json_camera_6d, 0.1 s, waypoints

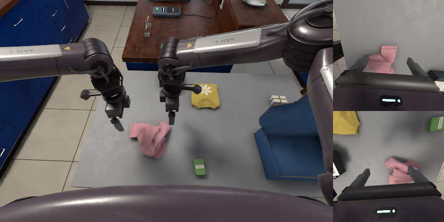R 20 -4 661, 0 53 85, 0 85 -53, 110. L -176 18 631, 0 53 85, 0 -85 53, 110. Base. Head 0 57. Camera 703, 0 -54 -84
{"right": {"position": [0.020, -0.004, 0.661], "rotation": [1.000, 0.002, -0.002, -0.003, 0.845, -0.534], "gripper": 0.110}, "left": {"position": [-0.176, 0.018, 0.631], "rotation": [-1.000, 0.002, -0.001, -0.002, -0.846, 0.534], "gripper": 0.110}, "base": [0.000, 0.000, 0.000], "head": [-0.001, 1.000]}

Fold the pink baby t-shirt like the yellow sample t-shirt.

{"right": {"position": [0.020, -0.004, 0.661], "rotation": [1.000, 0.003, 0.007, 0.002, 0.843, -0.538], "gripper": 0.110}, "left": {"position": [-0.170, 0.022, 0.647], "rotation": [-1.000, 0.001, -0.002, -0.002, -0.846, 0.533], "gripper": 0.094}, "base": [0.000, 0.000, 0.000], "head": [-0.006, 0.999]}
